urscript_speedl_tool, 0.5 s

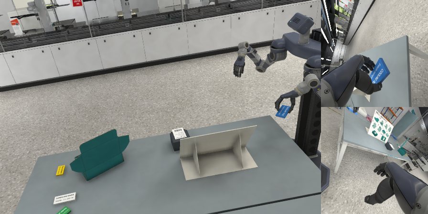R 543 960 2056, -4 100 -8, -49 -9 -87, 80, tips 15 -1 124, 21 95 125, 4 94 125, -12 95 122, -27 96 107. L 656 960 1445, -27 91 -30, 74 0 -67, 51, tips 16 -17 124, 20 -84 126, 5 -81 126, -13 -77 122, -27 -78 109. Base. Camera 1932, -7 50 86, 99 14 0

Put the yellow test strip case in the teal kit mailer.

speedl(in_tool([-0.001, -0.001, 0.001, 0.00, 0.00, 0.00]), a=5) # right
rq_move(41) # right
set_thumb([0.000, 0.000, 0.000]) # right
set_index([0.000, 0.000, 0.000]) # right
set_middle([0.000, 0.000, 0.000]) # right
set_ring([0.000, 0.000, 0.000]) # right
set_little([0.000, 0.000, 0.000]) # right
speedl(in_tool([0.000, -0.001, 0.000, 0.00, 0.00, 0.00]), a=5) # left
rq_move(160) # left
set_thumb([0.000, 0.000, 0.000]) # left
set_index([0.000, 0.000, 0.000]) # left
set_middle([0.000, 0.000, 0.000]) # left
set_ring([0.000, 0.000, 0.000]) # left
set_little([0.000, 0.000, 0.000]) # left
set_base([0.071, -0.207, 0.239])
